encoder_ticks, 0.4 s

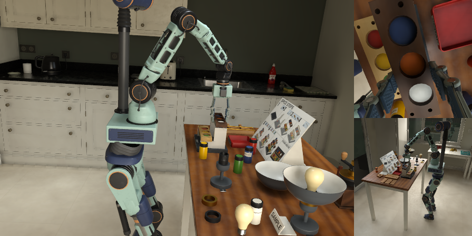R joints 11 23 40 115 -20 48 -49, 425 167 162, 1 0 -100, 100 -1 1, 57. Torso joints 410. Base. Camera 144 -1405 624, 3 96 -29, 100 -2 6
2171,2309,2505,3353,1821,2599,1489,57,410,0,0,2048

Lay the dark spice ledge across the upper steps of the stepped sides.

2166,2317,2501,3356,1814,2590,1495,47,410,0,0,2048
